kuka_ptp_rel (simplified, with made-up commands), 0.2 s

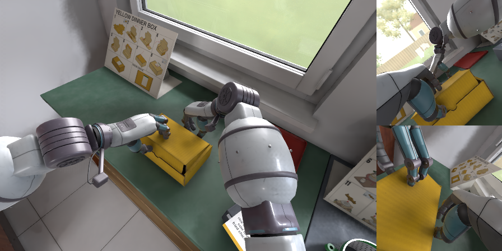R joints 98 3 -46 44 67 -71 -41, 958 85 821, -1 -1 -100, 40 92 -1, 24, tips 22 36 154, 30 81 154, 6 80 154. L joints 71 46 -40 111 35 -51 26, 820 166 882, 40 -13 -91, -83 39 -41, 43, tips 21 -27 153, 30 -91 155, 6 -91 154. Torso joints 370. Base. Camera 553 -39 1347, 61 23 -76, 41 -91 6

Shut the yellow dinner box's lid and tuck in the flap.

R: GRIP(23.8)
L: PTP_REL {A1 1.56, A2 0.12, A3 -0.77, A4 -1.22, A5 4.86, A6 -2.73, A7 -1.52}
L: GRIP(41.7)
L: SET_thumb({thumb_x -0.4, thumb_y 2.2, thumb_z 0.2})
